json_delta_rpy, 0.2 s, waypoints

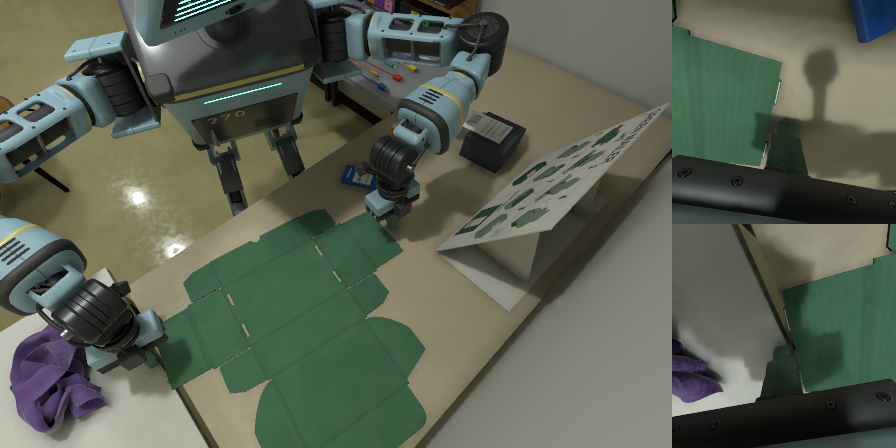R 593 -331 13, 10 -4 -99, -19 98 -5, 0. L 487 232 13, 7 6 -100, -19 98 5, 0. Base. Camera 885 -44 714, -53 18 -83, 36 93 -3

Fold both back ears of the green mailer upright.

{"right": {"position": {"x": -0.8, "y": 1.8, "z": -2.0}, "rotation": {"roll": 0.0, "pitch": 0.1, "yaw": 0.0}}, "left": {"position": {"x": 0.3, "y": -3.2, "z": -1.0}, "rotation": {"roll": 0.0, "pitch": 0.1, "yaw": 0.0}}, "base": {"forward": -0.1, "left": -0.1, "turn_left": 0.0}}
